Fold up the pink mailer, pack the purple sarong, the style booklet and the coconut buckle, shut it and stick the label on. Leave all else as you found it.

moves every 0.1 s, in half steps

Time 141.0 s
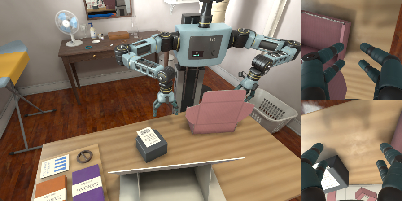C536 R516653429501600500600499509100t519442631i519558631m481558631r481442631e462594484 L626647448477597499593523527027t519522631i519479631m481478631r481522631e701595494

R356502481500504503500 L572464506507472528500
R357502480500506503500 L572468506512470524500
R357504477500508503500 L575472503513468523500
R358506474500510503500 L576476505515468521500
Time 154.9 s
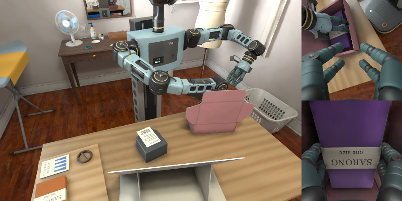C536 R585674438499600500494500600101t519440632i519557633m481558633r481441633e510609430 L617634469448581473517541590028t519522631i519478631m481478631r481522631e628588559

R494538499
R494526499
R497512500
hold
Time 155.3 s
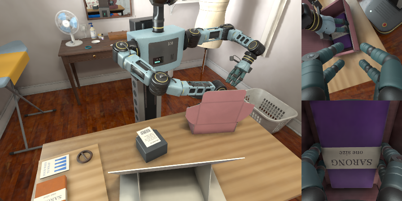C536 R585678438500600500494500600101t519440632i519557633m481558633r481441633e510610431 L617634469448581473517541589028t519522631i519478631m481478631r481522631e628588559

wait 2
Rt500505501i500489502m500488502r500515503
Rt500502501i500494502m500493502r500509503
Rt500498500i500502500m500501500r500501501
Rt500495499i500507498m500507498r500495498
Rt500495499i500508498m500507498r500495498
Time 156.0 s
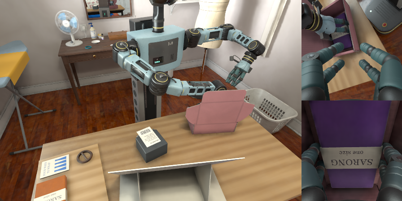C536 R585678438500600499494501600109t519436632i519562632m481562632r481437632e510610431 L617634469448581473517541589028t519522631i519478631m481478631r481522631e628588559

Ri500506498
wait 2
Rr500499500
R497492500
R497482500
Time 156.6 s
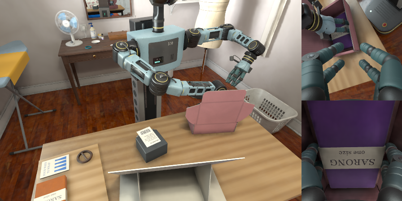C536 R585678438500600500494500600112t519434631i519566631m481566631r481434631e510610431 L617634469448581473517541589028t519522631i519478631m481478631r481522631e628588559

R498470501
R498462501
R498456501t500505500i500495500m500495500r500505500
R496452501
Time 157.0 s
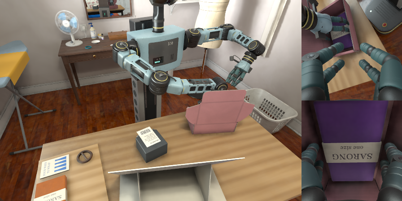C536 R586673438500600500494500600112t519435631i519565631m481565631r481435631e510608430 L617634469448581473517541589028t519522631i519478631m481478631r481522631e628588559

R496446501t500505500i500495500m500495500r500505500
R497440503t500505500i500495500m500496500r500504500
R497448503t500503500i500497500
Rt500506501i500490502m500490502r500510502
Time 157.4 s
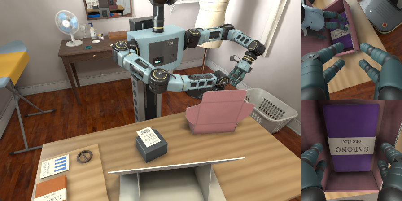C536 R585664438500600500494500600101t519442631i519559631m481559631r481441631e509605428 L617634469448581473517541589028t519522631i519478631m481478631r481522631e628588559

R497486503t500501500i500498500m500498500r500502500
Rt500507501i500489502m500490502r500510502
Rt500499499i500502499m500503499r500497499
Rm500503499r500498499
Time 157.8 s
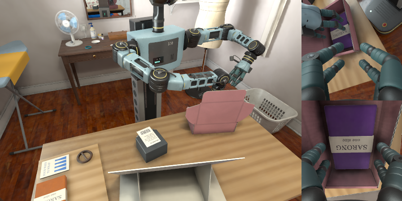C536 R585662438500600500494500600089t519446632i519552632m481553633r481447633e509604428 L617634469448581473517541590028t519522631i519478631m481478631r481522631e628588559

hold
Rm500502499r500498499
R496498501
R493498501
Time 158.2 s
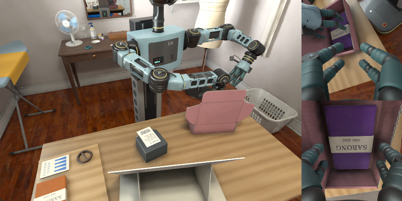C536 R585662438500600500494500600097t519443631i519556631m481557631r481443631e509604428 L617634469448581473517541589028t519522631i519478631m481478631r481522631e628588559

hold
R494498499
hold
hold
R468474502500504500500
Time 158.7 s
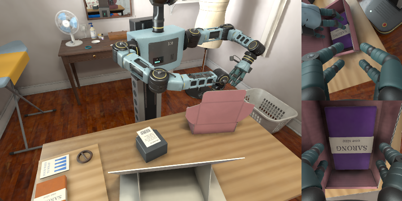C536 R585662438500600500494500600097t519443631i519556631m481557631r481443631e509604428 L617634469448581473517541589028t519522631i519478631m481478631r481522631e628588559

R437454505500510500500
R397452504500518500500e420490434
R372466501500522500500
R358482497501524502500
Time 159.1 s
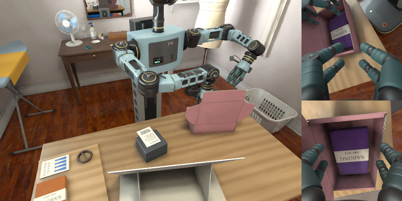C536 R569655438501600499504501600097t519443631i519556631m481557631r481443631e497603418 L617634469448581473517541589028t519522631i519478631m481478631r481522631e628588559

R353488496501524502500
R353490496503526503500
R353490496503526503500
R353492491503526503500
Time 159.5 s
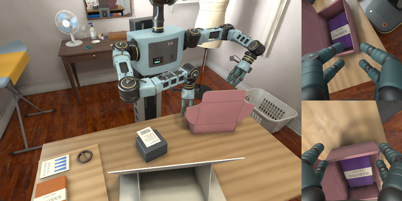C536 R545654437501600500518500598097t519443631i519556631m481557631r481443631e476605410 L617634469448581473517541589028t519522631i519478631m481478631r481522631e628588559

R354494479503526503500
R359496466500526503500
R363496452500526503500
R369498437500526503500e351476523
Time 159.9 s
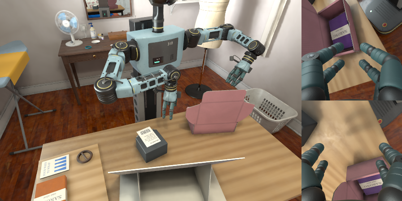C536 R523653431501600499533500595097t519443631i519556631m481557631r481443631e452604409 L617634469448581473517541589028t519522631i519478631m481478631r481522631e628588559

R374498427503526503500e353466535
R377500419503526503500
R379500415501526502500
R379500415500526503500
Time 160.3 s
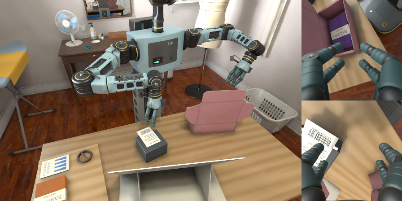C536 R503653418501600501546499589097t519443631i519556631m481557631r481443631e428599416 L617634469448581473517541589028t519522631i519478631m481478631r481522631e628588559

R379500415498526501500
R379500418498526501500
R377502422498526501500
R374504427498526501500
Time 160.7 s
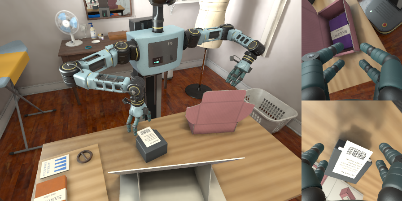C536 R483653404501600501559499581097t519443631i519556631m481557631r481443631e412593428 L617634469448581473517541589028t519522631i519478631m481478631r481522631e628588559

R372506434498526501500
R367506441498526501500
R364508451500526503500
R362510455498526501500
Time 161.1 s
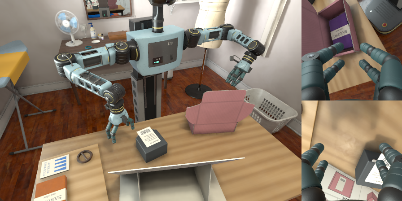C536 R461655394501600500570499571097t519443631i519556631m481557631r481443631e403588440 L617634469448581473517541589028t519522631i519478631m481478631r481522631e628588559

R360512462498526501500
R360514464498526501500e473480558
R360512467500526503500e481486546
R361514469500526503500e486490537
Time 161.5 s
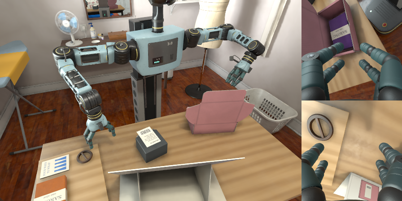C536 R438657388501600500580499560097t519443631i519556631m481557631r481443631e398584450 L617634469448581473517541590028t519522631i519478631m481478631r481522631e628588559

R359514470500526503500e490490529
R359514470498524501500e494496518
R358512468498526501500
R361514469498526501500
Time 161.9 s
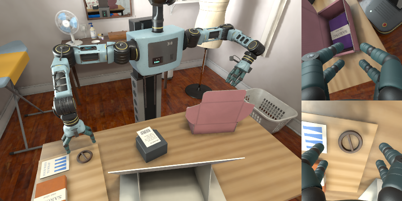C536 R415659383501600500588499548097t519443631i519556631m481557631r481443631e397583454 L617634469448581473517541589028t519522631i519478631m481478631r481522631e628588559

R361512469498526501500
R361514469498526501500
R368512471500524503500
R405508479
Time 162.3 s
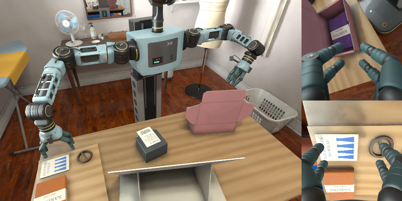C536 R392662377501600501594499535097t519443631i519556631m481557631r481443631e397584451 L617634469448581473517541590028t519522631i519478631m481478631r481522631e628588559

R450504489
hold
R500500500498502501500
hold
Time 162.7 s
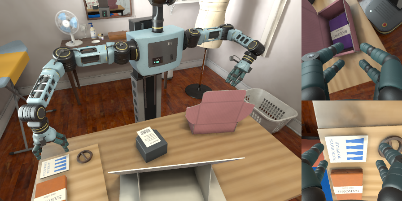C536 R389662376500600500595500533097t519443631i519556631m481557631r481443631e398585449 L617634469448581473517541590028t519522631i519478631m481478631r481522631e628588559

hold
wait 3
R504498502
hold
hold
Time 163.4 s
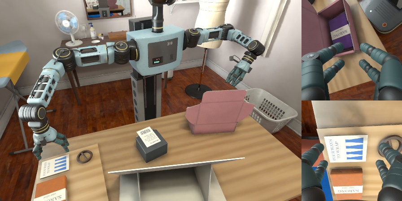C536 R389662376500600500595500532097t519443631i519556631m481557631r481443631e398585449 L617634469448581473517541590028t519522631i519478631m481478631r481522631e628588559

hold
hold
R500498503500542500500t500503501i500497501m500497501r500503501
R500498503500586500500t500511502i500484502m500484502r500516502
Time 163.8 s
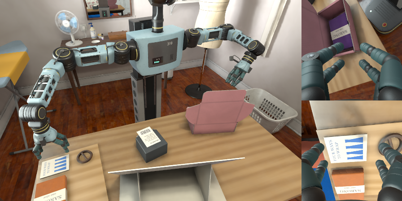C536 R389662376500600500598500522094t519445631i519555632m481556632r481444632e398585449 L617634469448581473517541590028t519522631i519478631m481478631r481522631e628588559

R500498503500620500500t500503501i500496501m500496501r500504501
R501498502500632500500t500511501i500484501m500484501r500516501
R500498500500634500500t500497499i500504499m500504499r500496499
R500498500500634500500t500505500i500491500m500491500r500509500
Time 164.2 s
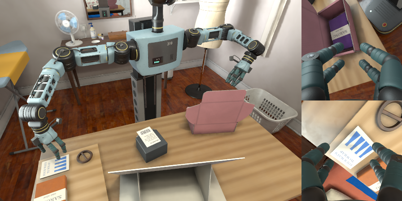C536 R389662376500600500587500450078t519451632i519546633m481546633r481454633e398584449 L617634469448581473517541590028t519522631i519478631m481478631r481522631e628588559

R500500503500634500500t500495499i500508498m500507498r500493498e498504501
R500500503500628500500
R500498503500592500500
R500498503500552500500m500504499
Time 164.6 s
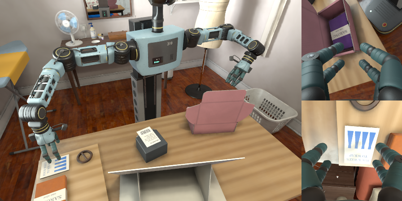C536 R389662376500600500539500408087t519448632i519551631m481550631r481449631e398585449 L617634469448581473517541590028t519522631i519478631m481478631r481522631e628588559

hold
hold
Rr500499500
hold
R496512493
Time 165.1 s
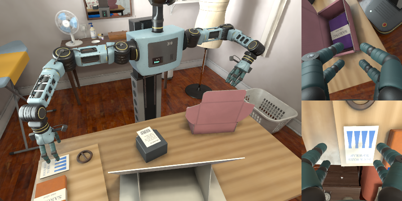C536 R389662376500600500534500406088t519448631i519552631m481551631r481448631e398585449 L617634469448581473517541590028t519522631i519478631m481478631r481522631e628588559

R493534475
R490554462
R490564462
R492564471498500501500
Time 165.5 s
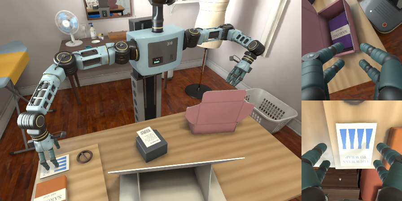C536 R388669371501600501534500406088t519448631i519552631m481552631r481448631e402589442 L617634469448581473517541590028t519522631i519478631m481478631r481522631e628588559

R494560487
R497546497
R498528501
hold
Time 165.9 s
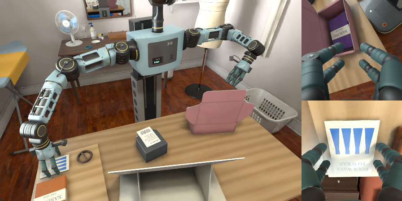C536 R387678369500600500534500406088t519448631i519552631m481552631r481448631e404592437 L617634469448581473517541590028t519522631i519478631m481478631r481522631e628588559

hold
Rt500511500i500488500m500487500r500512500
hold
Rt500511499i500488500m500494500r500512500
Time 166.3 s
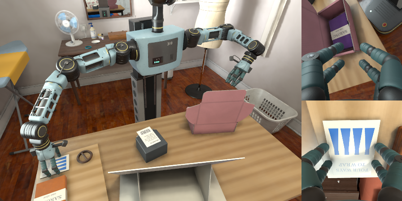C536 R387678369500600500534500406075t519454631i519546631m481545631r481454631e404592437 L617634469448581473517541590028t519522631i519478631m481478631r481522631e628588559

Rt500503500i500494500m500494500r500506500
Rt500507499i500487499m500487499r500512499
Rt500507500i500486499m500485499r500513499
Rt500508500i500485499m500484499r500515499
Rt500510500i500484499m500483499r500516499
Ri500482498m500481498r500518498
Rt500512499i500481498m500480498r500519498
Ri500479498m500478498r500521498
Rt500513499i500478497m500477497r500522497
Rt500514499i500476497m500475497r500523497
R501494502t500515498i500475496m500474496r500525496
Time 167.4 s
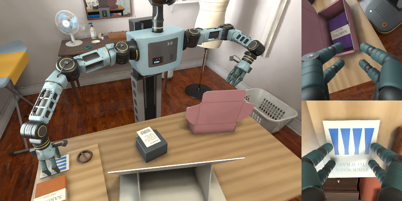C536 R387678369500600500534500406066t519459631i519541631m481541631r481459631e404592437 L617634469448581473517541590028t519522631i519478631m481478631r481522631e628588559

R501482502
R501462502
R500442503
R504430505
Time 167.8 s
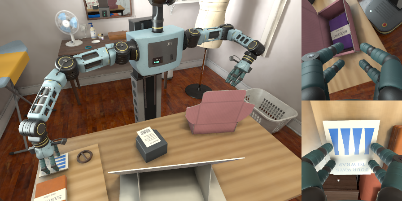C536 R387674369500600500534500406066t519459631i519541631m481541631r481459631e403591439 L617634469448581473517541590028t519522631i519478631m481478631r481522631e628588559

R516430507
R551440515500502500500
R586454526500504500500
R615468533500506500500
